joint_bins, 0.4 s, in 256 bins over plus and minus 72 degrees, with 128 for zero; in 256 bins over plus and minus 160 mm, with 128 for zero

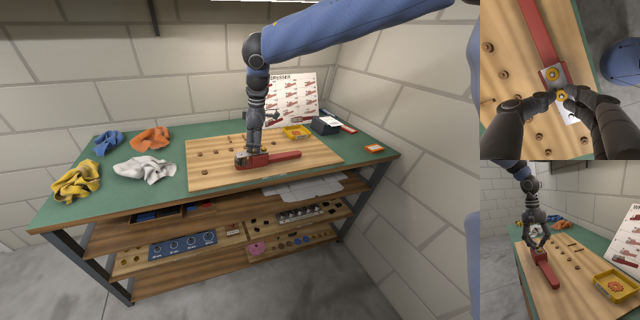R joints 130 27 -128 105 -64 28 0, 762 -147 101, 1 0 -100, -96 28 -1, 11, tips 0 -18 176, 15 16 178, -15 17 178. Torso joints 521. Camera 142 -14 511, 79 -9 -60, -12 -99 0

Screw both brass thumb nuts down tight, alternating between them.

123 131 136 127 120 125 201 0 128 137 123 128 120 124 128 120 125 128
